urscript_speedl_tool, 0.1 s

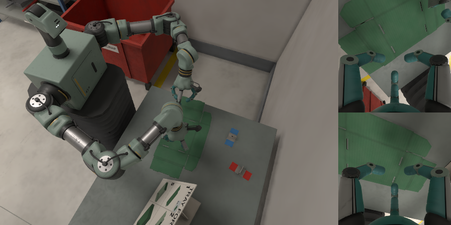R 12 937 388, 13 99 -2, -53 5 -85, 45, tips 0 -31 133, 26 16 133, -27 15 132. L 23 919 583, -12 91 -40, -27 -42 -87, 45, tips 0 31 132, 26 -15 132, -26 -15 132. Base. Camera 1867, -3 87 50, 100 4 0

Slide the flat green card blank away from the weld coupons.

speedl(in_tool([-0.015, -0.023, 0.055, -0.17, -0.42, 0.50]), a=5) # right
rq_move(173) # right
set_thumb([0.000, 0.000, 0.000]) # right
set_index([0.000, 0.000, 0.000]) # right
set_middle([0.000, 0.000, 0.000]) # right
speedl(in_tool([0.043, 0.024, 0.071, 0.00, -0.03, 0.03]), a=5) # left
rq_move(173) # left
set_thumb([0.000, 0.000, 0.000]) # left
set_index([0.000, 0.000, 0.000]) # left
set_middle([0.000, 0.000, 0.000]) # left
set_base([0.000, 0.000, 0.00])
